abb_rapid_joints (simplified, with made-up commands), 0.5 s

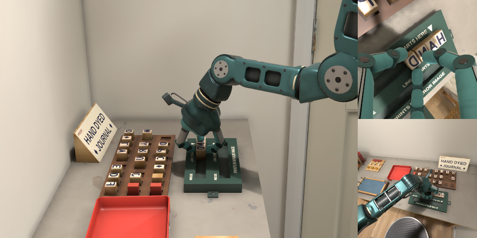R joints 59 1 88 17 -58 99, 264 -369 53, -18 -48 -86, -97 -7 24, 28, tips 0 -25 152, 15 9 149, -21 12 152. Torso joints 810. Camera 713 736 601, -31 -87 -37, -94 35 -3
MoveAbsJ [59.2,1.4,88.3,17.1,-57.7,98.7], v10, fine, tool0;
g_MoveTo 27.9;
Set_thumb [0.0,-25.3,151.6];
Set_index [14.9,8.6,149.3];
Set_middle [-21.0,12.1,151.8];
Set_torso [809.8];

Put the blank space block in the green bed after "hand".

MoveAbsJ [51.5,2.1,92.9,11.6,-61.6,109.0], v100, fine, tool0;
g_MoveTo 34.3;
Set_thumb [0.0,-26.0,151.4];
Set_index [22.1,12.4,151.8];
Set_middle [-21.4,12.2,151.6];
